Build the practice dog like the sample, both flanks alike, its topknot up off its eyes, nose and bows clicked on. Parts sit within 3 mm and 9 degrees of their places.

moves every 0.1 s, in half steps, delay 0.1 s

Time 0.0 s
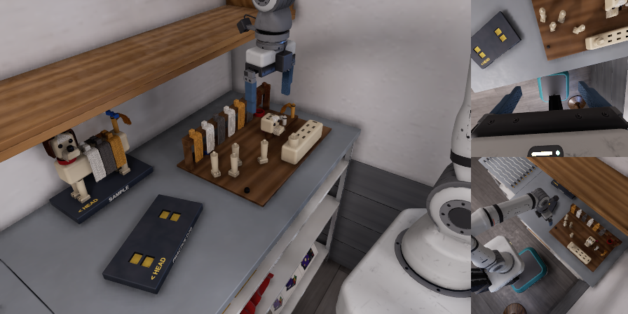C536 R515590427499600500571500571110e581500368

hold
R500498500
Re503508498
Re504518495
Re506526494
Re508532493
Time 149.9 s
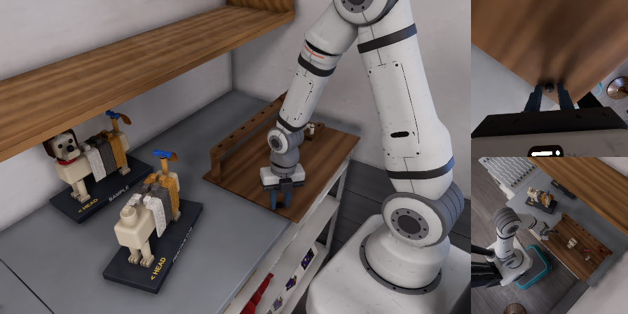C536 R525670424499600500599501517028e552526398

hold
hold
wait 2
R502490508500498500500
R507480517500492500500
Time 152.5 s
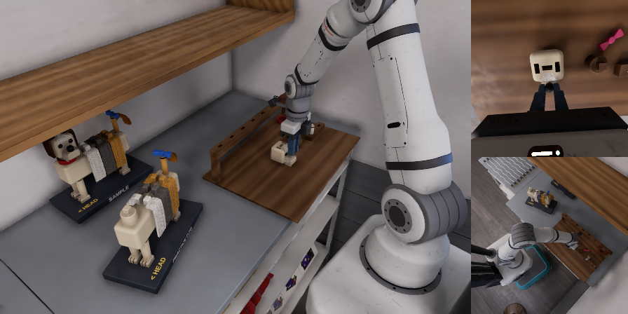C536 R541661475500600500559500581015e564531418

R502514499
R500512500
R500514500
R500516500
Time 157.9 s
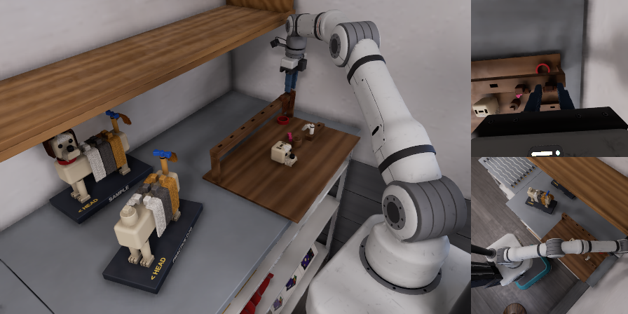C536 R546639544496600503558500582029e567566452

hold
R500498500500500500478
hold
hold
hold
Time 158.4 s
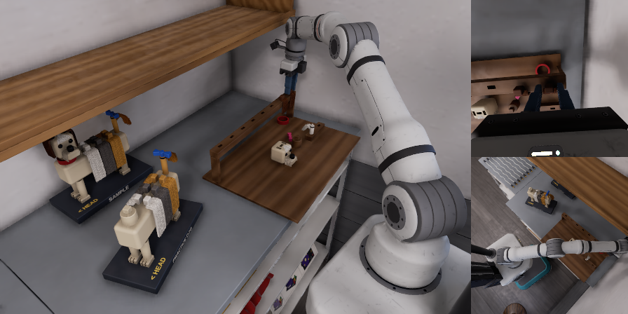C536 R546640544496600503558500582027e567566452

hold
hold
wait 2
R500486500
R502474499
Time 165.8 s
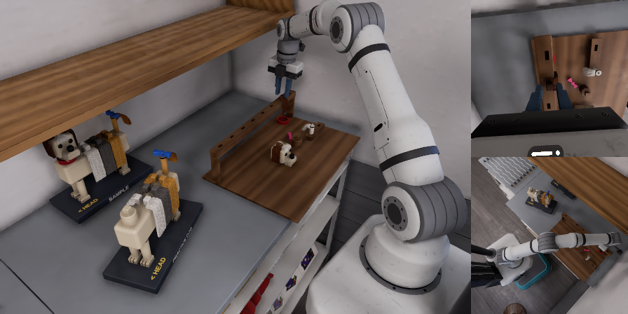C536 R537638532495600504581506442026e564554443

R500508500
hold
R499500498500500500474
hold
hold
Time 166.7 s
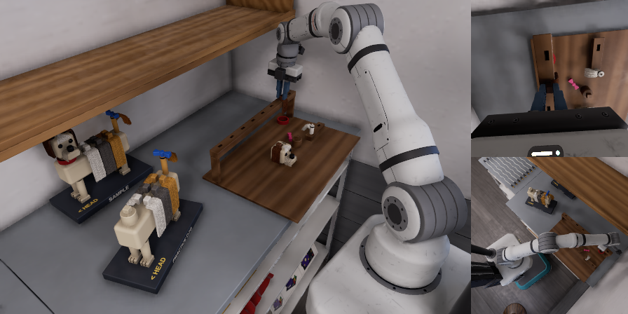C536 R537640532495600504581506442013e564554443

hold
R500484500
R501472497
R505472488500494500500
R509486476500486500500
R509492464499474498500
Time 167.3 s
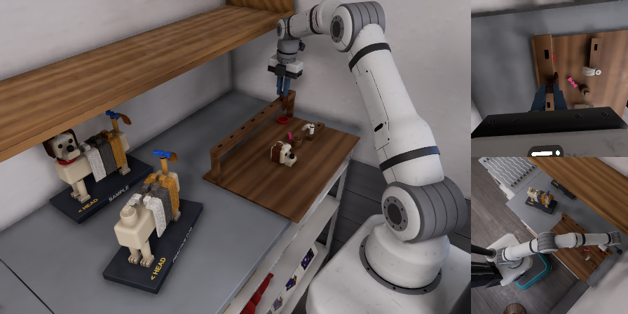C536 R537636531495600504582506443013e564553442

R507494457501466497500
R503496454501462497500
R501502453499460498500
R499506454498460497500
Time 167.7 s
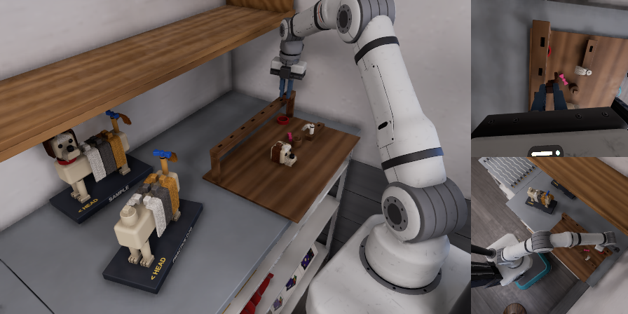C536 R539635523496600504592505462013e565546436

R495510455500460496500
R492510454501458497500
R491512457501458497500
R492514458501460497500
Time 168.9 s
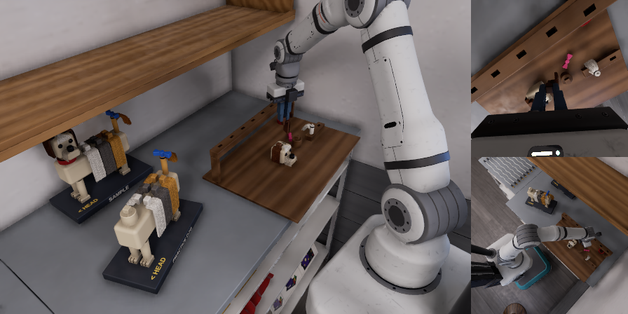C536 R535643497500600503588499547013e563534422

R501520462501460497500
R501520462501460497500
R501520465498462497500
R501516474499470498500
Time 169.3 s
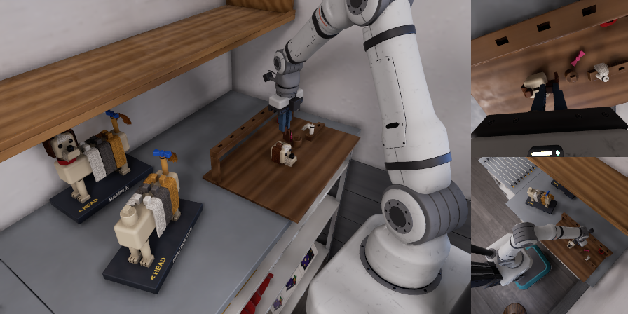C536 R535648489501600504571496570013e563532419

R502510480499478498500
hold
R500500496500496500500
R500500500
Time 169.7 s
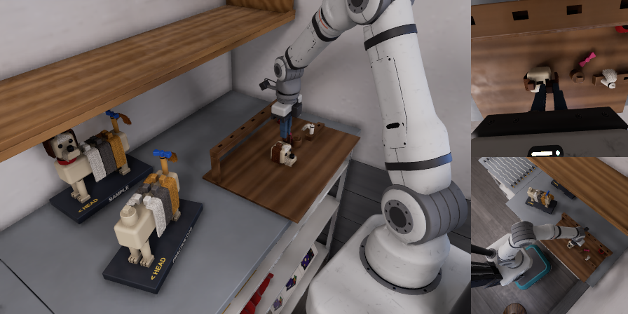C536 R535650485502600504559496581013e562531417

hold
R500502500
R498508497
R494512494
R494512494
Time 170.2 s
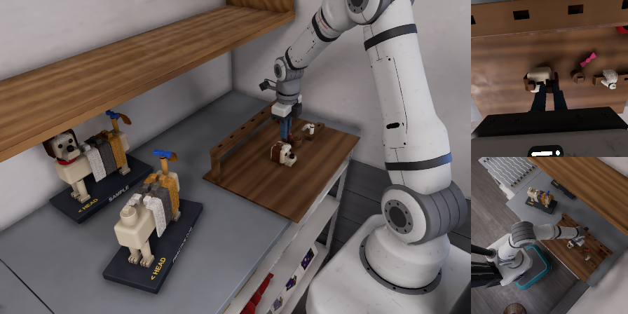C536 R535651485502600504559496581013e562532417

R498510497
R502510499
R503512501498498501500
R501514502495498503500
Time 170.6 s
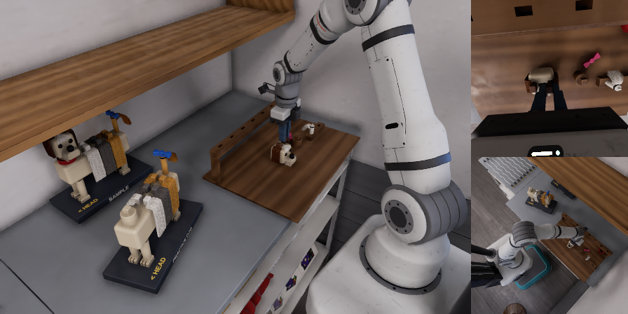C536 R534653484502600504559496581013e562532418

R501514502494500506500
hold
hold
hold
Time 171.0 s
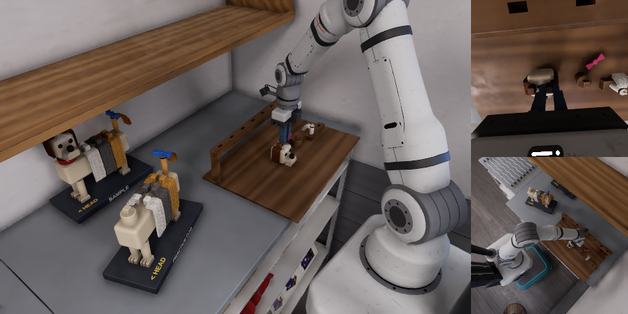C536 R535655484499600501558500581013e562534421

R500504500499500498510
R500504500500500500509
R500504500500500500500
R500502500
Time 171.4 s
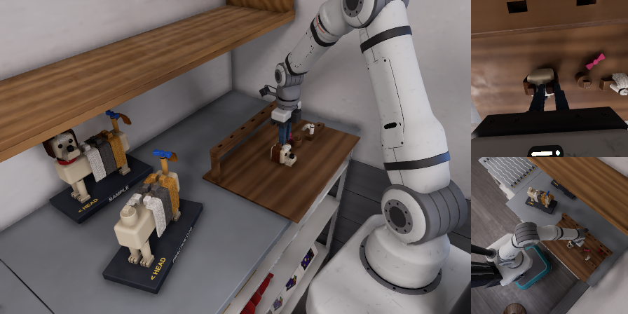C536 R534656484499600501558500581022e562534421

hold
hold
R500490500
R500474500
R501464506501506502500
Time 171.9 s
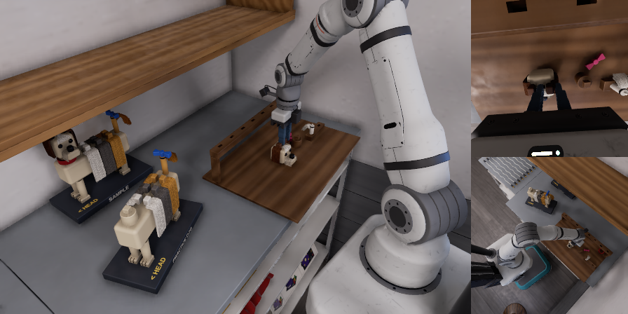C536 R534655484499600500558500581022e562534421

R505468516504514502500
R511478526504524502509
R513486534504530502500
R516496539504534502500
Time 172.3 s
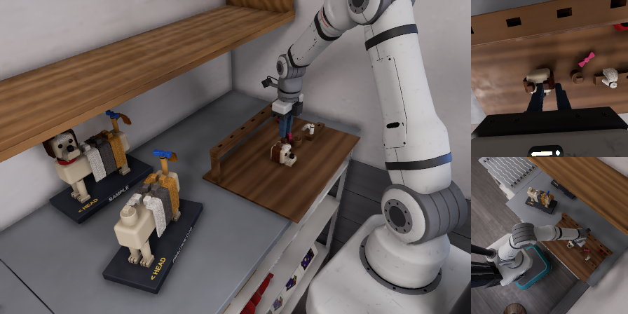C536 R535649487498600502565499576022e564532419

R515504542506536503500
R516512539506538503500
R514518536506538503500
R512524537506538503500
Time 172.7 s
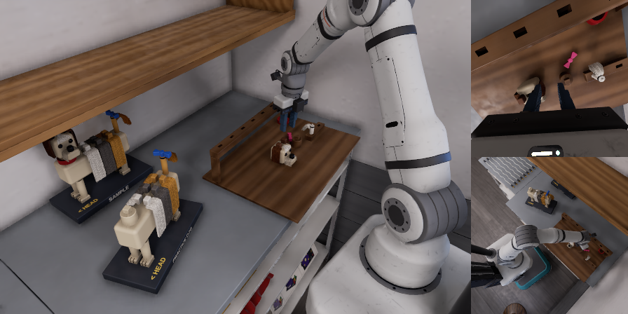C536 R538650495497600506582499557031e565534422

R512526537506538503500
R514524536506538503500
R513524534505536501500
R513526534505536501500
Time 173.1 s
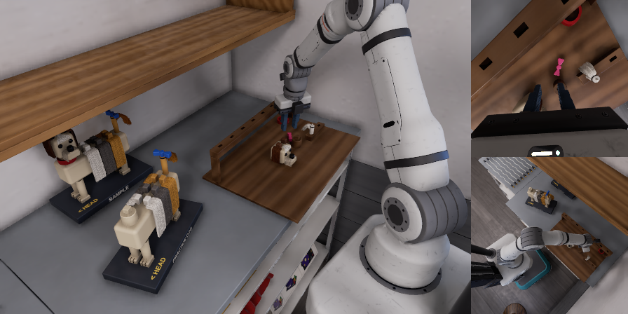C536 R541655503497599511595499533031e565538427

R512526532505536501500
R511524526504530502500
R508518518504522502500
R506512510504514502500
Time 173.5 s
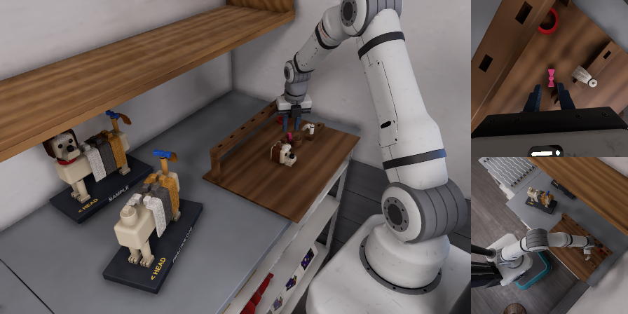C536 R543660509499599515600500509031e565542432

hold
R500500500500502500500
hold
R500500500
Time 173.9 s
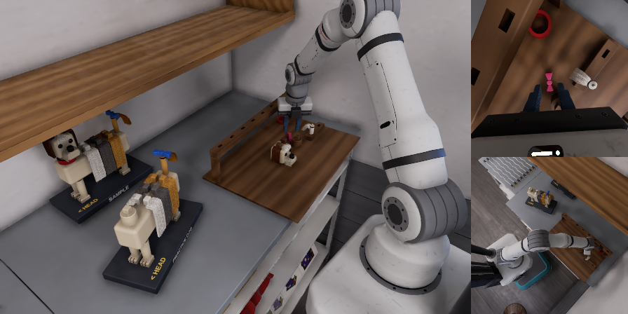C536 R544661511499599516600501502031e565543433

R501508502500500500494
R500522504
R499532505
R499534505
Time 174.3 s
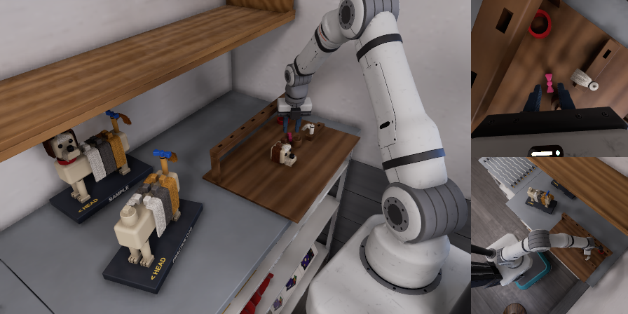C536 R544663511499599516600501502030e565544434

R500526504
R499514503
hold
hold
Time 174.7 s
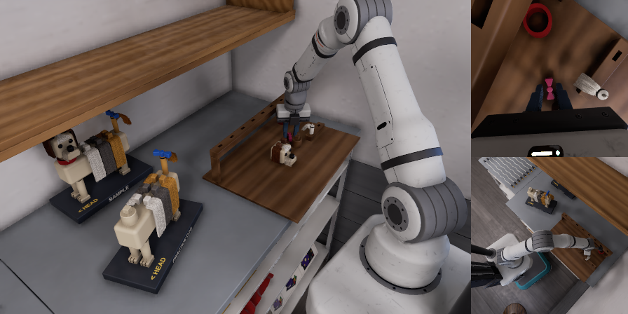C536 R544669512499599516600501502025e564547437

R502498499500500500475
hold
hold
R500500500
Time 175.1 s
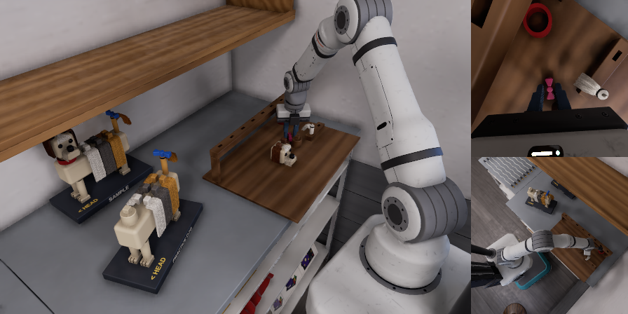C536 R544669512499599516600501502017e564547437

hold
hold
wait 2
R502486503500502500500
R506472506501506502500
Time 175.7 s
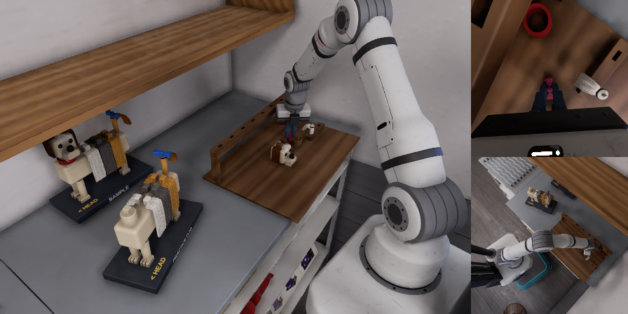C536 R544669512499599516600501502011e564547437

R510458513502514503500
R512450514502522503500
R512448509499530503500
R514448501498534501500
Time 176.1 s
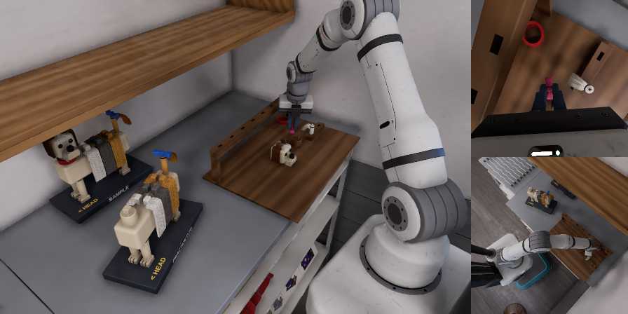C536 R546660514499599517600503491011e566544435

R521450497500536500500
R530456496500534500500
R536470495499532498500
R543484494499532498500
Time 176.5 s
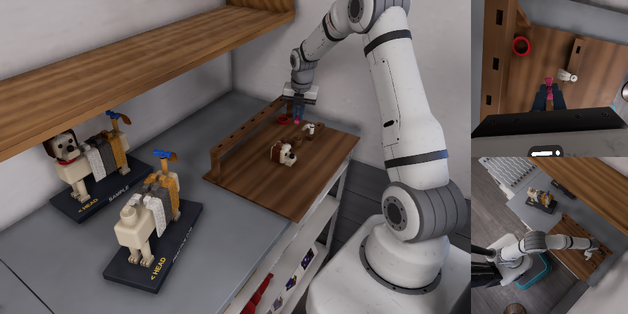C536 R551650514502599516594503467011e568540430

R547498494501532497500
R552506493501530497500
R545510495498524497500
R531508498498518497500
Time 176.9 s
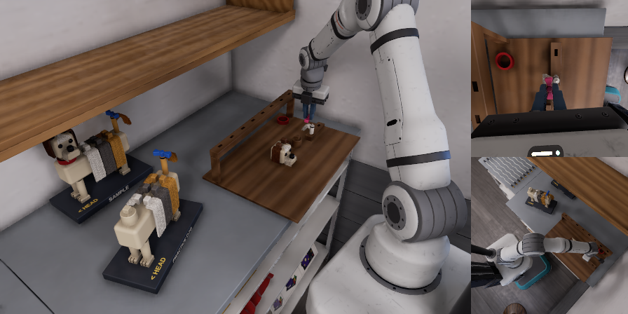C536 R560650513507599515585501447011e571538429

R515504498
hold
R502500499
hold
R500500500
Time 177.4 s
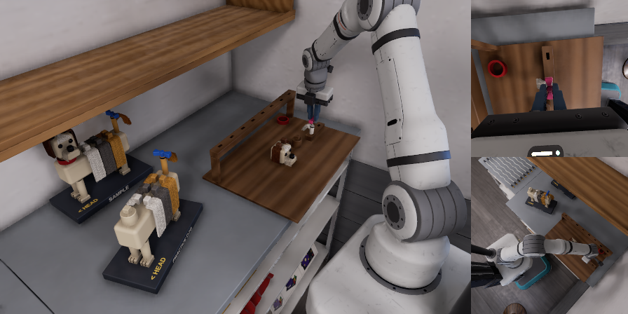C536 R563651512510599514582500442011e572539430

hold
R500504500
R500514500502502499500
R500520500
R500518500
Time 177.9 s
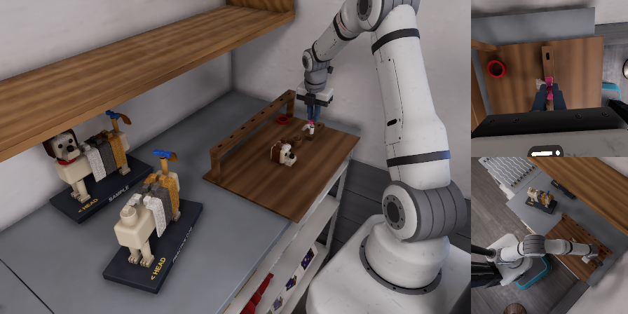C536 R564652512510599514581500442011e572539431

R500514500
R500514500
R500514500
R502518499
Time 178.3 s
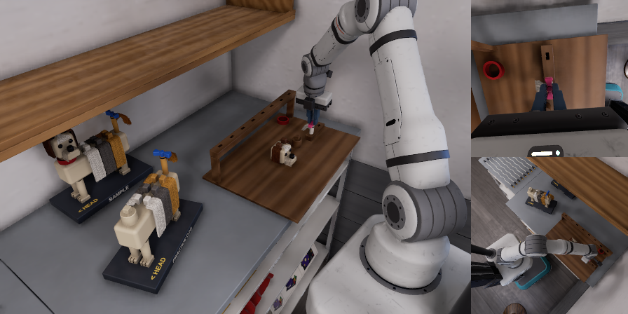C536 R563655513510598514581500442011e572540432

R503518501
hold
R500514500
R499506498
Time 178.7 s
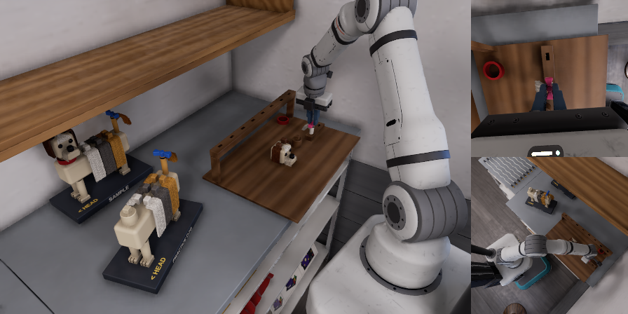C536 R564656513510598515581501442011e572540432

R499498498
R499490498
R500486500
hold
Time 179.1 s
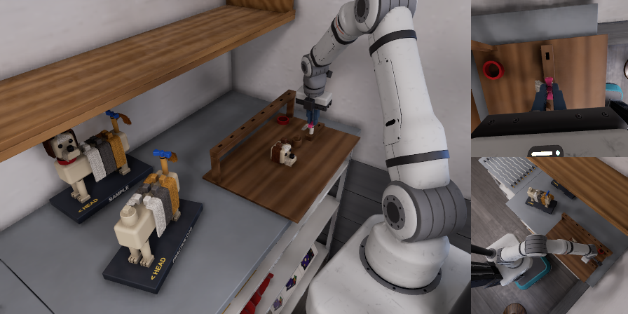C536 R563655512510598514581500442011e572540432

hold
hold
R499484498
R496468498
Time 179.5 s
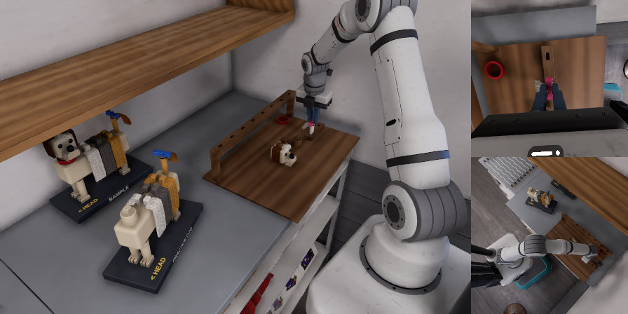C536 R563654513510598514581500442011e572540431

R486460483
R471462466
R453456446
R439450434502502499500
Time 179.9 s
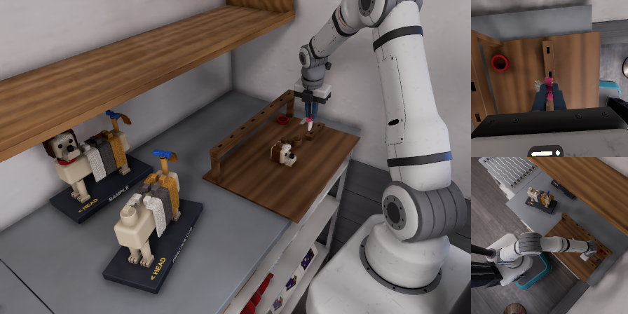C536 R559646508510598514581500442011e571536426

R426454425
R419464424
R418476425499500503500
R421486428
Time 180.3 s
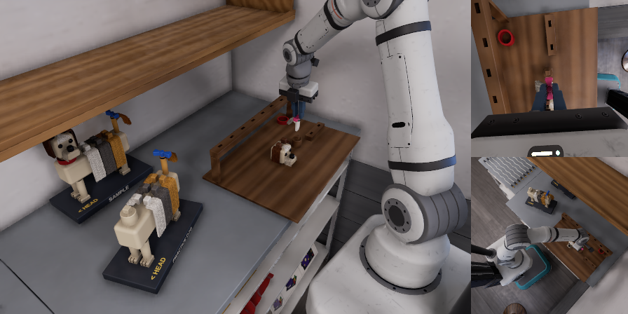C536 R544637493511598515581500441011e567528413

R437500439
R454510457
R476510479
hold
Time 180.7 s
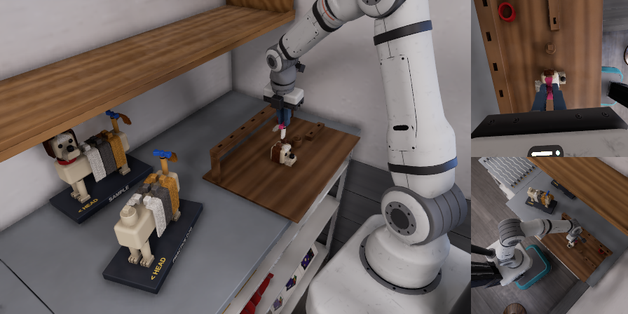C536 R532638482510598515581501441011e563525406

hold
hold
R500502500
R499514498
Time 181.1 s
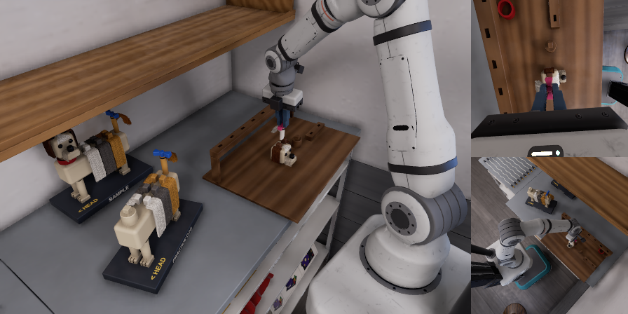C536 R532638481510598515581501441011e563525406

R499528498
R500532500500498500500
R500526500
R500516500
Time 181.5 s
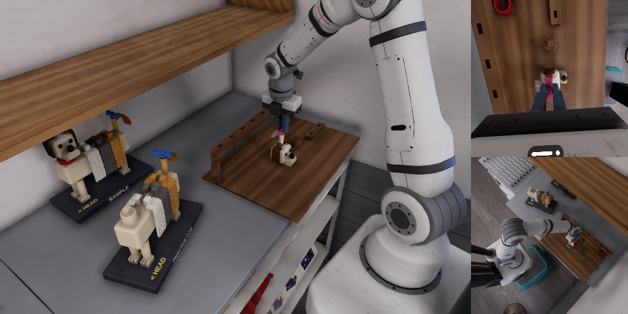C536 R532643481510598515581501442011e562527408

R500512500
R500514500
R502518499
hold
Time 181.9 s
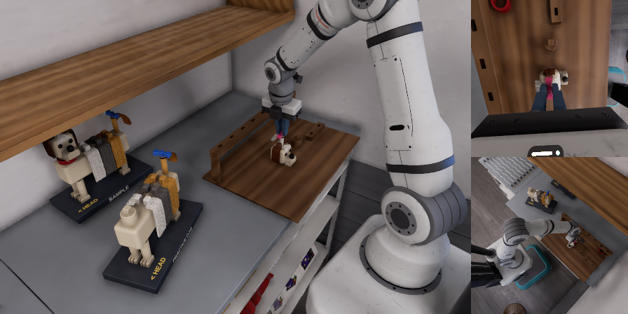C536 R532646481509598515581501442011e561528410

hold
R500500500
hold
R500500500500500500510
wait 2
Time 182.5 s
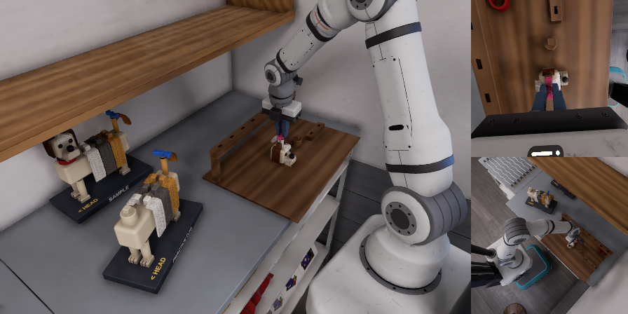C536 R532647481510598515581501442011e560528410

hold
R500498500
R501486502501502502500
R501472506500506504500
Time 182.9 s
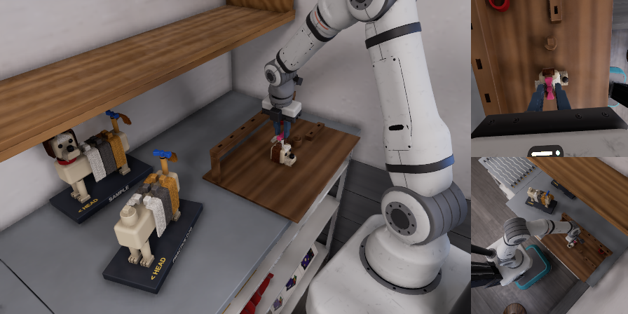C536 R532647481510598515581501442021e560528410

R508470514499512510500
R513478523499518514532
R515486530500526521500
R516492535500530523500
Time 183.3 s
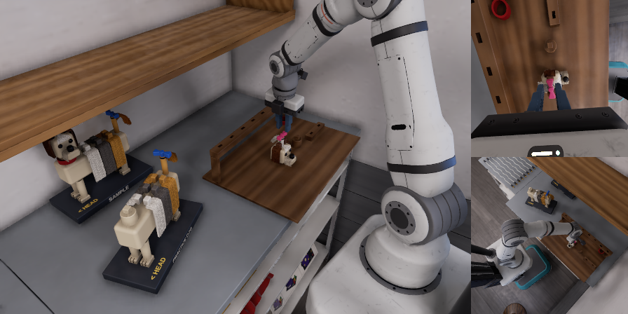C536 R533642484504599514576506436024e563527409

R515498538500532523500
R515504538500532523500
R513508539501532525500
R512512537501532525500
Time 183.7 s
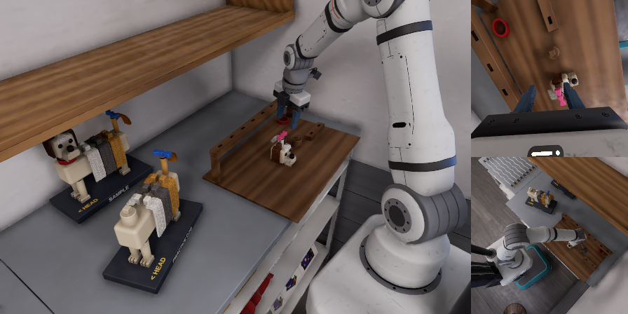C536 R536641491491599514559517421053e567528413

R508516537498530524500
R505516536498530524500
R506518538500532523500
R506518538501532525500
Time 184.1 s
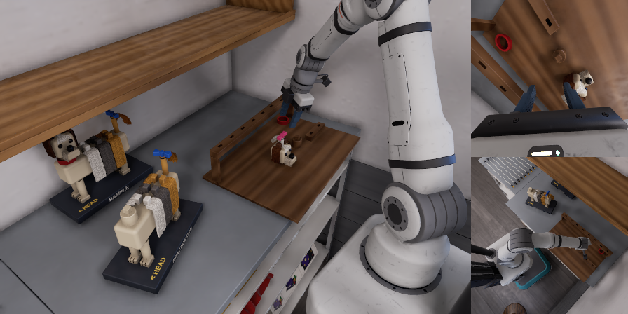C536 R538644499477596516536524410053e571530418

R505520536500532523500
R505520536500532523500
R505520536500532523500
R506520538501532525500
